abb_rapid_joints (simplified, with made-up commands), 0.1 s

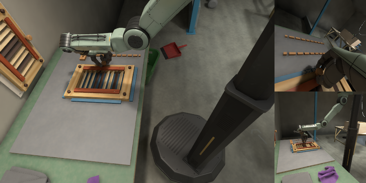R joints -34 33 52 -31 -109 125, 578 196 74, 0 -4 -100, -9 -100 4, 23, tips 13 35 147, 32 74 150, 8 79 150, -13 52 67. Torso joints 772. Base. Camera -122 488 746, 48 -34 -81, -68 -72 -10
MoveAbsJ [-33.9,33.2,51.5,-31.3,-108.8,125.2], v10, fine, tool0;
g_MoveTo 22.9;
Set_thumb [13.1,34.7,147.3];
Set_index [32.4,74.5,150.0];
Set_middle [8.2,79.0,150.1];
Set_ring [-13.3,51.7,67.3];
Set_torso [772.5];
Set_base [0.0,0.0,0.0];

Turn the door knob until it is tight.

MoveAbsJ [-33.9,33.1,51.6,-31.2,-108.7,125.0], v10, fine, tool0;
g_MoveTo 37.5;
Set_thumb [16.6,25.6,147.9];
Set_index [32.4,86.1,149.5];
Set_middle [8.2,86.6,150.1];
Set_ring [-13.3,49.2,72.8];
Set_base [0.1,0.0,0.0];
